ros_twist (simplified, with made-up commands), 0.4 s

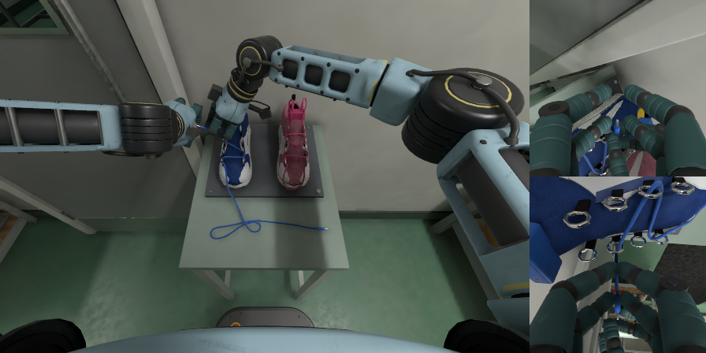R 553 125 971, 5 53 -85, -100 -3 -8, 0, tips 18 -6 130, 19 6 130, -19 9 131, -19 -10 131. L 549 184 1001, 76 6 -64, 62 -37 70, 11, tips 19 14 131, 19 -14 131, -19 -14 131, -19 14 131. Base. Head 0 55. Camera 142 1 1370, 56 0 -83, 0 -100 0

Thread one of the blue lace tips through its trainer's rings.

right_twist: {linear: {x: 0.000, y: 0.000, z: 0.001}, angular: {x: 0.00, y: 0.00, z: 0.00}}
right_gripper: {position: 0.000}
right_thumb: {thumb_x: 0.000, thumb_y: 0.000, thumb_z: 0.000}
right_index: {index_x: 0.000, index_y: 0.000, index_z: 0.000}
right_middle: {middle_x: 0.000, middle_y: 0.000, middle_z: 0.000}
right_ring: {ring_x: 0.000, ring_y: 0.000, ring_z: 0.000}
left_twist: {linear: {x: -0.036, y: 0.036, z: 0.024}, angular: {x: -0.10, y: 0.04, z: -0.03}}
left_gripper: {position: 0.012}
left_thumb: {thumb_x: 0.000, thumb_y: 0.000, thumb_z: 0.000}
left_index: {index_x: 0.000, index_y: 0.000, index_z: 0.000}
left_middle: {middle_x: 0.000, middle_y: 0.000, middle_z: 0.000}
left_ring: {ring_x: 0.000, ring_y: 0.000, ring_z: 0.000}
cmd_vel: {linear: {x: 0.000, y: 0.000}, angular: {z: 0.000}}
head: {pan: 0.00, tilt: 0.00}
